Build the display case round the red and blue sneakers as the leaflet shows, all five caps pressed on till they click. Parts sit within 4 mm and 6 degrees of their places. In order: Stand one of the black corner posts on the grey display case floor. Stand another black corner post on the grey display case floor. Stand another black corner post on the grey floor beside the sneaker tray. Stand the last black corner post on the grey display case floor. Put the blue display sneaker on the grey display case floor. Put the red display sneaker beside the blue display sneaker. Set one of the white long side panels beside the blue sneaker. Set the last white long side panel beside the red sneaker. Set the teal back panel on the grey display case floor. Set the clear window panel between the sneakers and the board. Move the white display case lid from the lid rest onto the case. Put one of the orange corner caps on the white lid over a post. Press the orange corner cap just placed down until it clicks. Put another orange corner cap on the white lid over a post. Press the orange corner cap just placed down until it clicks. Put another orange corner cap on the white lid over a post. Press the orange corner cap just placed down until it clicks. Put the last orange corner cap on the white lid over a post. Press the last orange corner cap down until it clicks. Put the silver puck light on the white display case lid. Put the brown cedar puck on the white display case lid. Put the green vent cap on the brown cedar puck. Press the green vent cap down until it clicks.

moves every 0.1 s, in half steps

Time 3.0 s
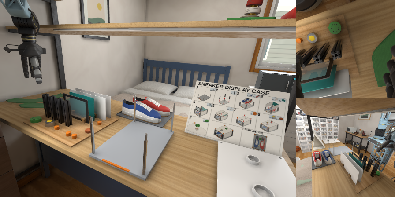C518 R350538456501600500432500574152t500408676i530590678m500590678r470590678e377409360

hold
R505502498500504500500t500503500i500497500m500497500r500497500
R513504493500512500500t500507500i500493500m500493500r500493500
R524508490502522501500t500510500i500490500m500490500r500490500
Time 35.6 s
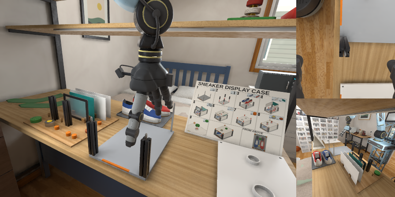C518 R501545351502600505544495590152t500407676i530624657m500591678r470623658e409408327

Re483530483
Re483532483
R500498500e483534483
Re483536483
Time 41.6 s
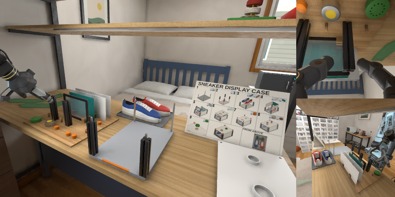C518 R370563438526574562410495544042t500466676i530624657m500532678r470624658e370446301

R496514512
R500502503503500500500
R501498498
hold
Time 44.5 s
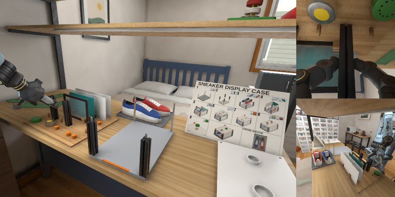C518 R372572447528573563410496544019t500478675i530615665m500520677r470614666e375448317

R506438499499500502500t500524490i500492506m500465483r500493505
R517422497499498502500t500523490i500492505r500494504
R530418499496496502500r500494504
R542424500496494502500t500522491i500497502m500466484
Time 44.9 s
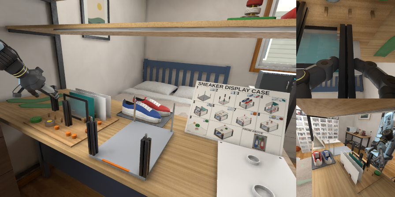C518 R376557446526574562410496543019t500478675i530606671m500520677r470607671e372447306

R548430502494492501500i500495503r500496502
R554430499494492501500
R560430498494492501500i500497501m500467484r500498501
R569432500496492502500i500498501r500496502
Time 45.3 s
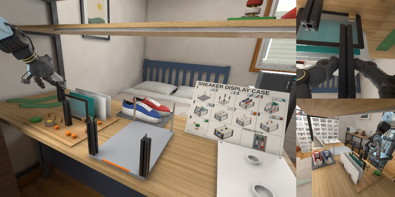C518 R386545446522576561408496539019t500478675i530602673m500520677r470604672e370446298

R580434500497494500500
R597436502498494499500i500496502
R608450503500496497500i500497501r500497501
R615466503502498497500
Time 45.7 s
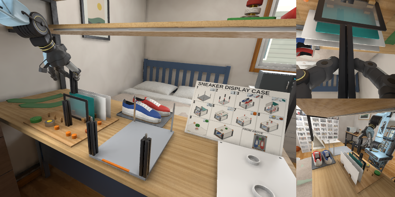C518 R408532446520577560406497534019t500478675i530599675m500520677r470599675e371446295

R617482504503500495500i500498501r500497501
R619488505506500495500i500496501r500496502
R620494504505502496500
R620494504505504496500
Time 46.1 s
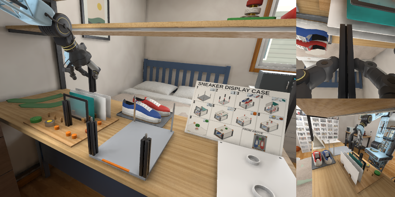C518 R432529446522575563406498535019t500478675i530595676m500520677r470595676e375446299

R621496505504504498500
R621496505503504500500
R621492505503504500500
R620490506503504500500
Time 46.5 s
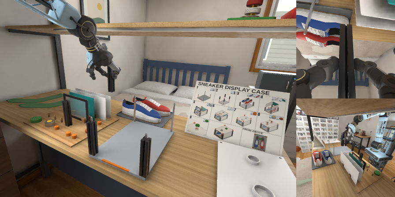C518 R456528447523574563407498537019t500478675i530594676m500520677r470595677e381447307

R619492505
R617494504502504501500
R610498504
R593504504
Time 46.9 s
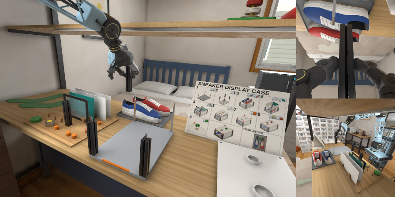C518 R479528448524574563408497538019t500478675i530594676m500520677r470595677e390449316

R562514502500502500500
R533520501
R512514501
hold
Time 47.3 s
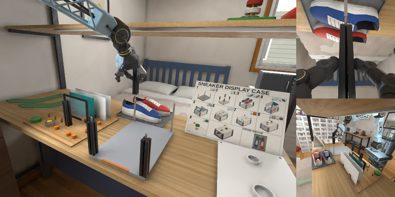C518 R486531448524574563408497539019t500478675i530594676m500520677r470595677e395451320

hold
R498500499
hold
hold
R498500499
